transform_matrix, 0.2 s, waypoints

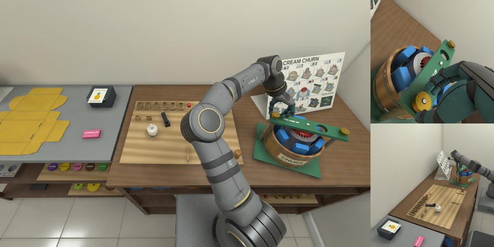R 450 -206 1055, 0 0 -100, -35 -94 0, 34, tips 10 17 104, 20 63 106, 6 64 106. Base. Head 0 52. Camera 15 159 1543, 61 0 -79, 0 -100 0
matrix: 0.938 -0.346 -0.002 0.450 -0.346 -0.938 0.004 -0.206 -0.003 -0.003 -1.000 1.055; gripper: 0.034; thumb: 0.010 0.017 0.104; index: 0.020 0.063 0.106; middle: 0.006 0.064 0.106
base: 0.000 0.000 0.000
head: -0.001 0.909

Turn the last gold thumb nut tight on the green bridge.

matrix: 0.986 -0.169 -0.003 0.451 -0.169 -0.986 0.003 -0.207 -0.003 -0.003 -1.000 1.058; gripper: 0.049; thumb: 0.014 0.009 0.104; index: 0.020 0.067 0.106; middle: 0.006 0.067 0.105
head: -0.003 0.908
